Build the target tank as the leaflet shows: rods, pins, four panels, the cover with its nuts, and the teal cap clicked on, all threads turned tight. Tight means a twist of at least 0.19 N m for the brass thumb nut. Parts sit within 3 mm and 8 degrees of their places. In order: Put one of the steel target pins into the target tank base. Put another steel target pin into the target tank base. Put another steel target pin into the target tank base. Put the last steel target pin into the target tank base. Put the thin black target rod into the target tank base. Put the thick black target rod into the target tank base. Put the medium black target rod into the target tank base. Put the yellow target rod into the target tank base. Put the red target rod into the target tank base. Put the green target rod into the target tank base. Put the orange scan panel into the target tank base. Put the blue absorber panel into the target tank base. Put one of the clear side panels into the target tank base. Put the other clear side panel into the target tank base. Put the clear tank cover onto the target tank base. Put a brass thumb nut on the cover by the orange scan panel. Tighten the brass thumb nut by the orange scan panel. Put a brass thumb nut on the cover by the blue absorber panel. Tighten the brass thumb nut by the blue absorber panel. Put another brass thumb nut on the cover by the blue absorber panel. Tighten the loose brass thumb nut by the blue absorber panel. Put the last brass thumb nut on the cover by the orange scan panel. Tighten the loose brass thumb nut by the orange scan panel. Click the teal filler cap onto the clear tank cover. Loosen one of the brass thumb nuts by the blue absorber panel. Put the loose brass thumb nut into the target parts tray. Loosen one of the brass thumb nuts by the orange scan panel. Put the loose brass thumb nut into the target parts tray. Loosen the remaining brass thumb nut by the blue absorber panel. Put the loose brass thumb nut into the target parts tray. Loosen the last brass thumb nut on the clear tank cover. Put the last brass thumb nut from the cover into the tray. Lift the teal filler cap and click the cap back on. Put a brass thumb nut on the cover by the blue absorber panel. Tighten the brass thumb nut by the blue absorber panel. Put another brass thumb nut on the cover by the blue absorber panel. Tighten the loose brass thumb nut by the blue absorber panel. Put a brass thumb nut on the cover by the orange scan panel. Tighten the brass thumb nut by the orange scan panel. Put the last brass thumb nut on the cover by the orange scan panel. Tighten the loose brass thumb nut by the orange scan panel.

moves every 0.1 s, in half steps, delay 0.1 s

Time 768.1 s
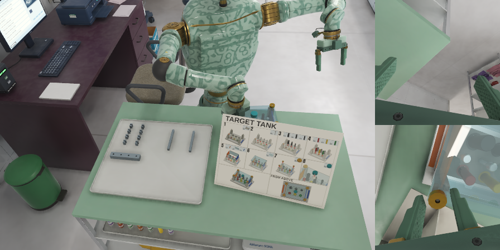C547 R532741468500600500583500555035e463673486 L644710520510592463596500528110e664675607

R499500502498398499500
R499500502499398502500
R499500502499402502500
R499500502500408500500
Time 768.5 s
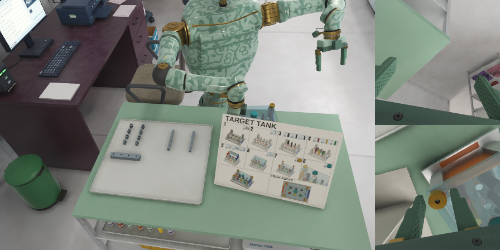C547 R532741468500600501522499597035e462679486 L643710520510592463596500528110e664675607

R499500502500418500500
R500500500500430500500
R500498500500446500500
R499498502498464499500
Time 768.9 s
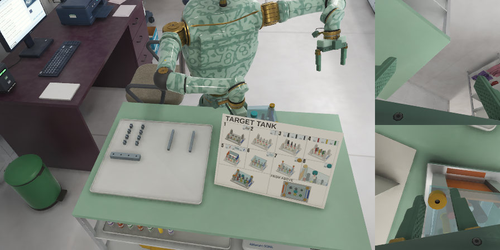C547 R532741468499600502461498592035e462684486 L643710520510592463596500528110e664675607

R499500502498482499500
hold
hold
R500498500500500500465
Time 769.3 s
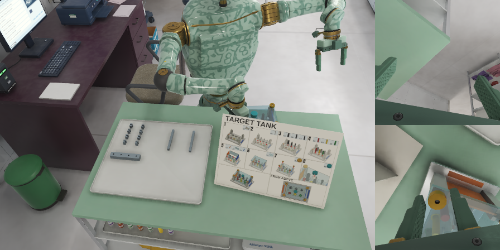C547 R532741468499600501446499584035e462685486 L643710520510592463596500528110e664675607

hold
hold
hold
R499498502500508500500
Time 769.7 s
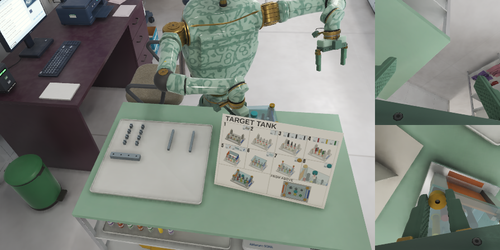C547 R532741468499600501446498584023e462685486 L644710520510592463596500528110e664675607

R500498500500546500500
R498498499500588500500
R498500499500606500500
R498498499500610500500
